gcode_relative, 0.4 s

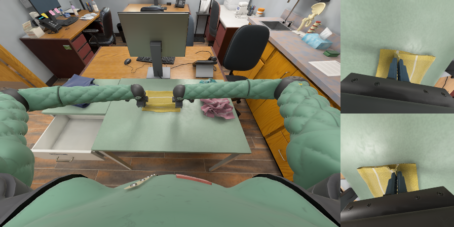R 693 -60 841, 34 -1 -94, -94 2 -34, 4. L 699 197 841, 34 0 -94, 94 -2 34, 4. Base. Head 0 54. Camera 137 1 1510, 58 0 -82, 0 -100 0

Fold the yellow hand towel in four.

T1 G91 G1 X-0.1 Y-0.3 Z0.4 A-0.1 B0.2 C0.0 S18.0
T2 G91 G1 X-0.3 Y0.0 Z0.7 A-0.1 B0.1 C0.0 S18.1
